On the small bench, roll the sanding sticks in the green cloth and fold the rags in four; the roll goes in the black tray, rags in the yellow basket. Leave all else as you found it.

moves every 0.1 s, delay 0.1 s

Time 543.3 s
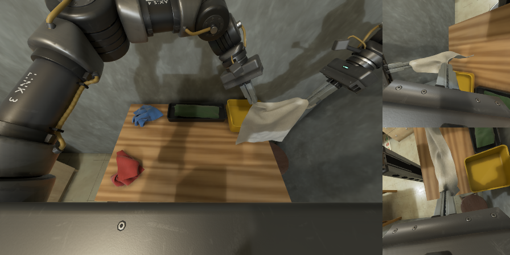C555 R598578329452586483502521598002e642514278 L553578330555574462428566523002e455523326 E500555

hold
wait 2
R500501500501498500500 L499500501
R500502501501496500500 L499502501
R501504502502493500500 L499504503
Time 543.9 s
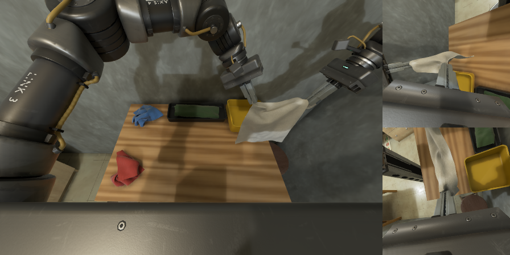C555 R598578329452586483502521598002e642514278 L553578330555574462428566523002e455523326 E500555

R502506503504490500500 L498506504
R503507504505488500500 L498507505
R503507505505487500500 L498508504
R502507505505487500500 L498508504
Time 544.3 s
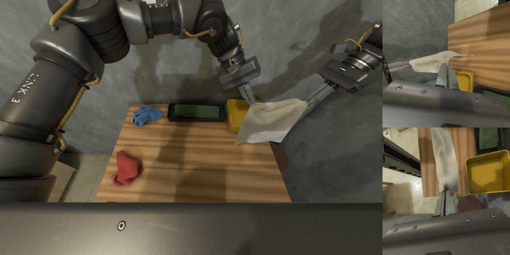C555 R599581330455587480487515598002e640513281 L552580331555574462428566523002e455525327 E500555

R502508504505487500500 L498509504
R503508504505487500500 L498508505
R503508504505487500500 L498508504
R503508504505487500500 L498507504
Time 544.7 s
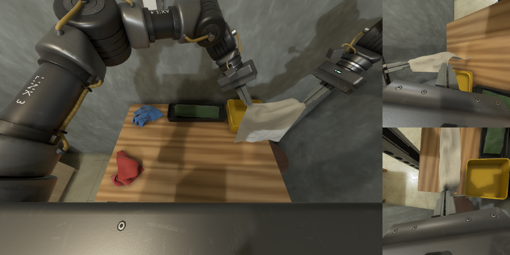C555 R600584332458588479472510595002e638512284 L552583333555574462428566523002e455526327 E500555

R503508504505487500500 L498508504
R503507505504487500500 L498507505
R502506504504488500500e492495507 L498507504
R501505504503490500500e494496504 L498505503
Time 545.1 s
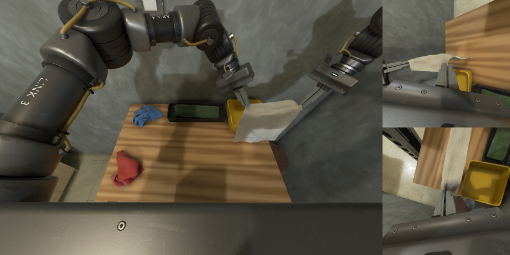C555 R601587334462590477455504589002e636511287 L551586335555574462428566523002e455528328 E500555

R501504502503493500500e496497503 L499504502
R501503501502495500500 L499502502
R501502501 L500502501
R501501500501499500500
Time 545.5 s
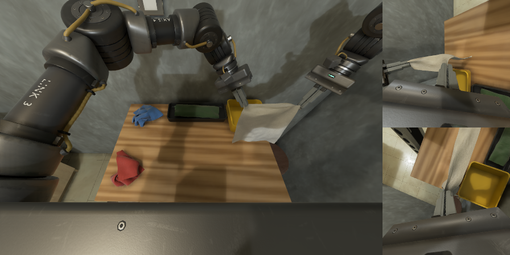C555 R602589335464590476445500584002e634510289 L551588336555574462428566523002e455529328 E500555

R500500500
hold
hold
hold
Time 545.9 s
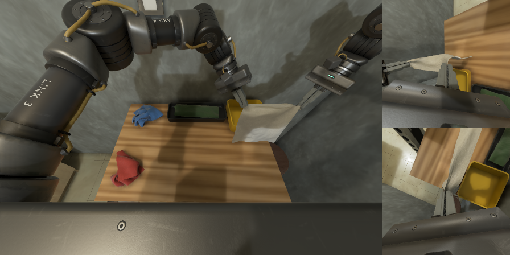C555 R602589335465591477445500583002e634510288 L551588336555574462428566523002e455529328 E500555

hold
hold
hold
hold
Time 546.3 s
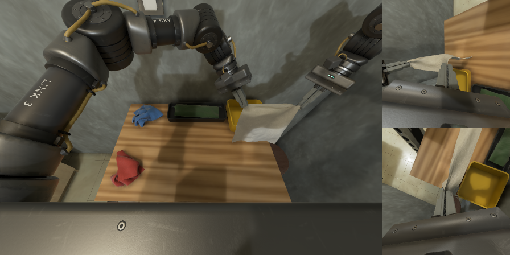C555 R602589335465591477445500583002e634510288 L551588336555574462428566523002e455529328 E500555

hold
hold
hold
hold
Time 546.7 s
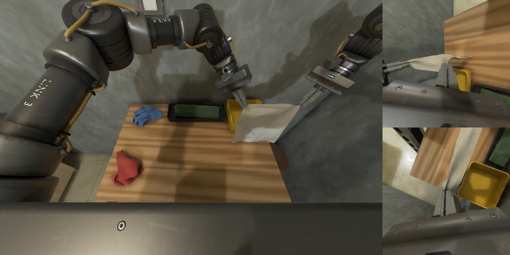C555 R602589335465591477445500583002e634510288 L551588336555574462428566523002e455529328 E500555

hold
hold
hold
hold
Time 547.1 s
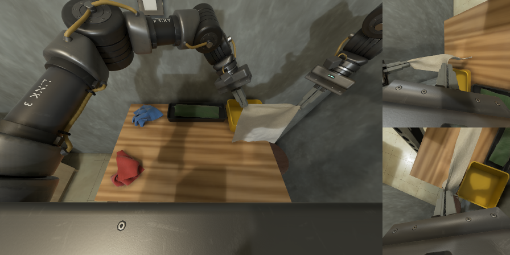C555 R602589335465591477445500583002e634510288 L551588336555574462428566523002e455529328 E500555

hold
hold
hold
hold
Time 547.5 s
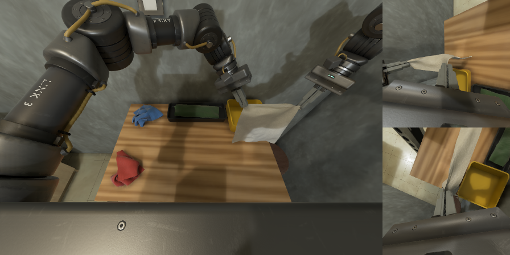C555 R602589335465591477445500583002e634510288 L551588336555574462428566523002e455529328 E500555

hold
hold
hold
hold
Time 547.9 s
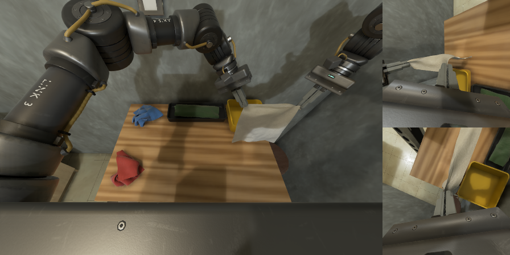C555 R602589335465591477445500583002e634510288 L551588336555574462428566523002e455529328 E500555

hold
hold
hold
hold
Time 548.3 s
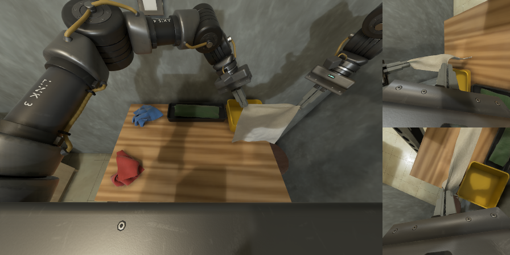C555 R602589335465591477445500583002e634510288 L551588336555574462428566523002e455529328 E500555

hold
hold
hold
hold
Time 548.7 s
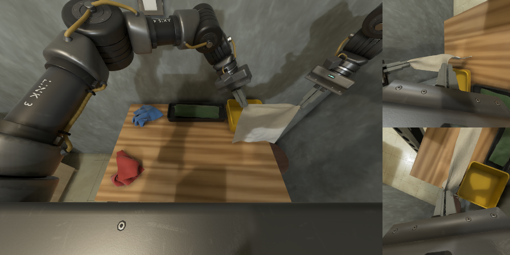C555 R602589335465591477445500583002e634510288 L551588336555574462428566523002e455529328 E500555

hold
hold
hold
hold
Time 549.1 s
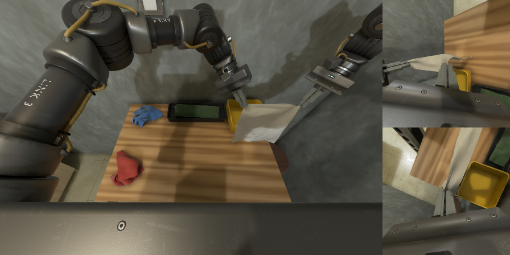C555 R602589335465591477445500583002e634510288 L551588336555574462428566523002e455529328 E500555

hold
R500502501 L500501500
R500506501 L500503501
R500512502 L500507501
R501517503 L500510502
R501520504 L500512502
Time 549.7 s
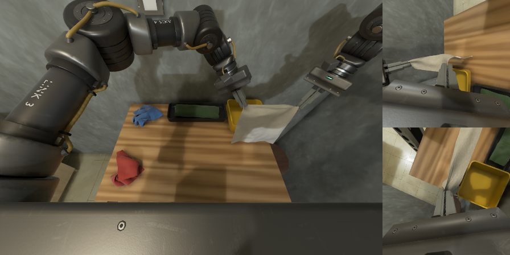C555 R602591335465591477445500583002e634511289 L551589336555574462428566523002e456530328 E500555

R500521503e504518507 L499512501
R497519498e507518502 L497513496
R495517491 L494513491
R493513486 L492512486
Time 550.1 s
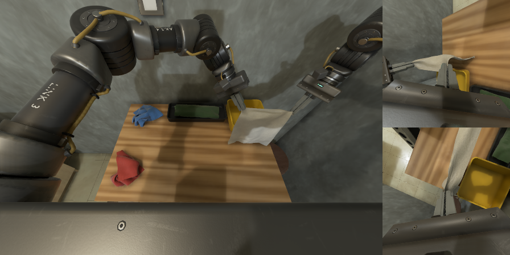C555 R602600336465591477445500583002e636519290 L550595336555574462428565523002e454534329 E500555

R491511484 L491511483
R491510483 L492512482
R493510482 L493512483
R495511482e513516490 L495512483e491506501
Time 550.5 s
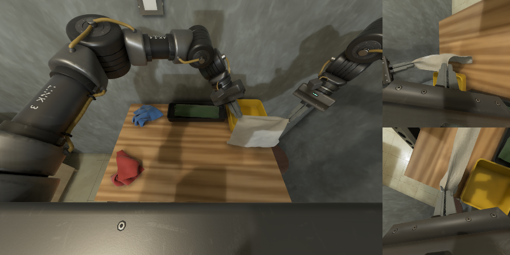C555 R599604330465591477445500583002e640521288 L548599331555574462428565524002e450536330 E500555

R497511482 L497512482e492505502
R498512481 L498513482
R498511482 L498513483
R498510483 L497512484
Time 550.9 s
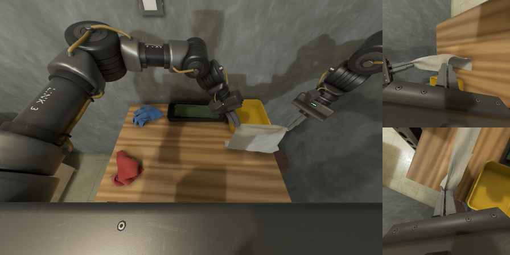C555 R598609323465591477445500583002e644527283 L546604324555574462428566523002e447539331 E500555

R498508486 L498511486
R499506489 L499508490
R499504493 L499505493
R500502497
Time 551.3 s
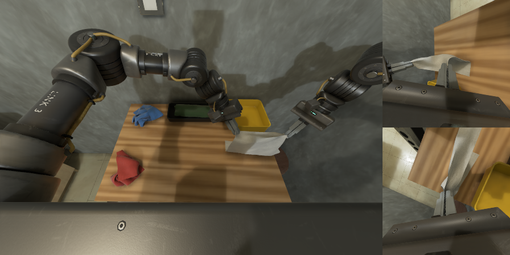C555 R597612318465591477445500583002e647530280 L545609318555574462428566523002e446543331 E500555

hold
hold
L500500500
hold
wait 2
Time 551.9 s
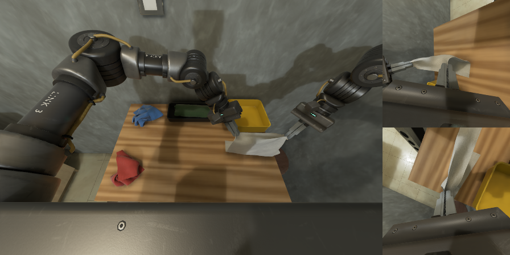C555 R597613317465591477445500583002e648530279 L545609317555574462428566523002e445543332 E500555

R499502496 L500502498500501500500
R499504492500501500500 L500504496500502500500
R499508486500503501500 L500509492500503500500
R499511481500505501500e512518482 L500512489500503500500
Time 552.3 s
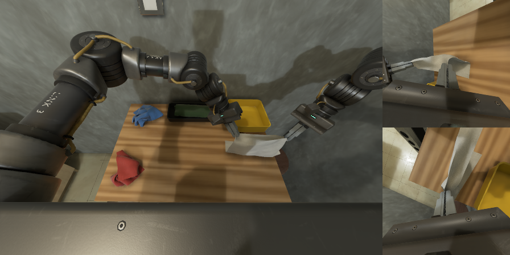C555 R597614315465591477446500584002e649531278 L545610316555574461429566525002e446544331 E500555

R499514477500506500500 L499515486500504500500
R499514476500506500500 L500516486500504500500
R500516480499506500500 L500519489500505500500
R500518485499505500500 L501521495500504500500
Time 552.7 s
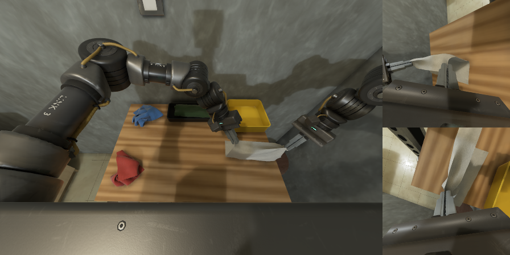C555 R596620306462590480452500588002e653538270 L545617311552574458430566528002e447547332 E500555

R502519498500504500500e503513496 L501521505500503500500
R503518511e498510507 L503520515
R504516519 L503519521
R503516522 L503519522
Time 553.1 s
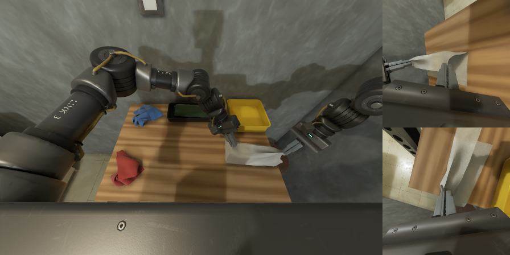C555 R597627307461590481456500590002e654542269 L546624314551574456431566531002e450552331 E500555

R503517521 L502520521
R503518519 L503520520
R504520517 L503522518
R503521516e493513515 L503523516
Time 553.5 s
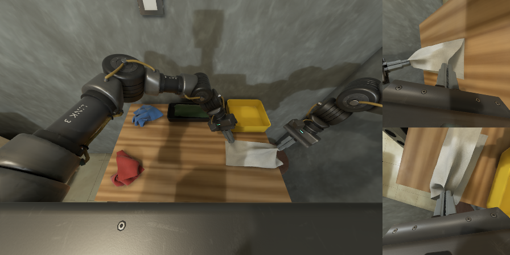C555 R599634314461590481456500590002e651544276 L547632322551574456431566531002e455556330 E500555

R503520515 L502522515
R502517513 L502518513
R501512509 L501513509
R500507505 L500508505
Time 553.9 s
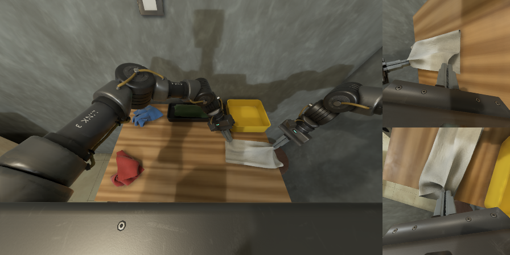C555 R600642320461590481456500590002e648548282 L548641328551574456431566530002e460561328 E500555

R500503502 L500504502
hold
hold
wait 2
R500501500 L500501500501500500500
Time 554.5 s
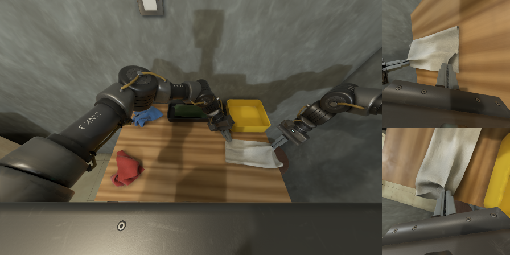C555 R600643321461590482456500590002e648549284 L548642329551574456431566531002e462563328 E500555

R500504501 L500503501501501501500
R500507502 L500506502502501502500
R501508502 L500508503502500503500
R501509502 L500509503502500503500
